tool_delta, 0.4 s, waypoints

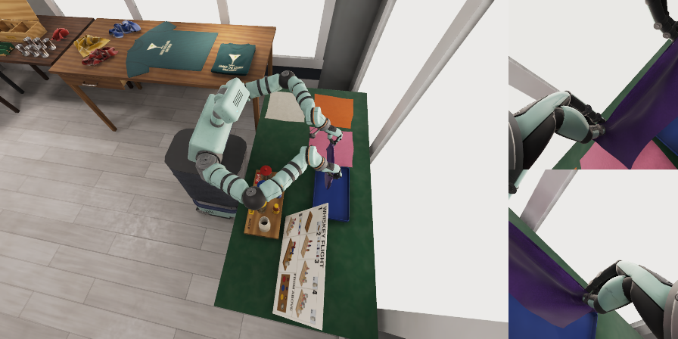R 304 964 489, 20 98 -5, 95 -21 -24, 0, tips 14 34 103, 17 45 105, 4 46 104. L 345 963 677, 21 98 -5, -95 21 24, 0, tips 14 -31 104, 22 -40 105, 4 -39 105. Base. Camera 1129, -5 87 49, 100 6 0

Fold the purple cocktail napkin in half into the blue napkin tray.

R462532506486499502500t501511496i500492496m500496498 L537468507514501502500t500485493i494511495m500504497 B501500500
